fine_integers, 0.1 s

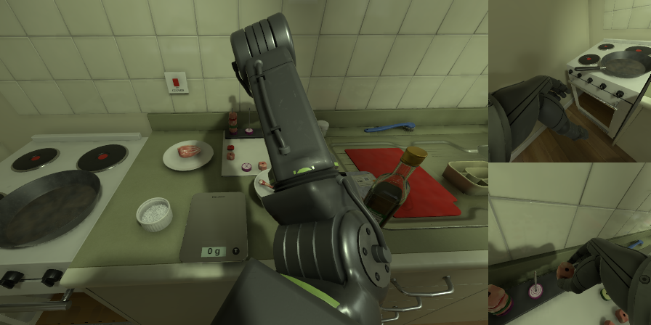R 441 -758 169, 39 -9 -92, -24 -97 0, 16, tips 13 18 104, 13 57 105, 5 38 53, -8 35 48, -18 33 43. L 459 294 211, 9 -46 -88, -98 -18 0, 72, tips 13 3 104, 18 -82 105, 4 -82 105, -11 -82 102, -23 -83 89. Base. Head -58 40. Camera 97 -72 498, 41 -65 -64, -85 -53 0
44061,-75817,16948,30087,-3673,6298,1603,1289,1842,10439,1279,5654,10501,515,3755,5288,-799,3451,4822,-1777,3329,4341,45858,29418,21112,21358,-17808,5383,7238,1273,299,10422,1801,-8195,10487,358,-8204,10515,-1095,-8206,10202,-2318,-8253,8865,0,0,0,-10107,6964

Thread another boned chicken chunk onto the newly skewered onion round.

48741,-75713,16973,30069,-3637,6360,58,1395,3024,10197,1437,4486,10198,517,3759,5273,-899,3551,4722,-1777,3429,4341,45902,29413,21098,21347,-17798,5389,7237,1271,297,10420,1805,-8182,10489,364,-8258,10519,-1090,-8209,10198,-2310,-8266,8862,-2,0,3,-10092,6971
